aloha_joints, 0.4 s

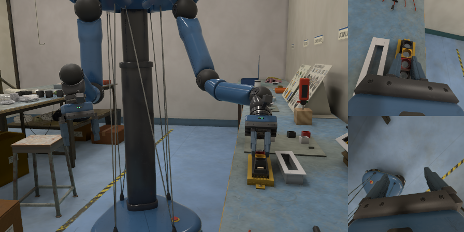R joints 10 0 115 8 -103 147, 463 -254 68, 21 9 -97, 42 -91 1, 94. L joints 15 25 64 42 -54 123, 723 264 58, 70 -37 -61, -46 -89 0, 27. Torso joints 651. Base. Camera 1495 -169 330, -96 22 -19, 23 97 -2
[0.262, 0.437, 1.120, 0.730, -0.941, 2.146, 0.29, 0.174, -0.001, 2.003, 0.132, -1.802, 2.573, 1.00, 0.651, 0.000, 0.000, 0.000]

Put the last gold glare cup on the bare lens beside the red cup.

[0.263, 0.434, 1.125, 0.729, -0.944, 2.148, 0.41, 0.175, -0.001, 2.004, 0.132, -1.802, 2.573, 1.00, 0.651, 0.000, 0.000, 0.000]
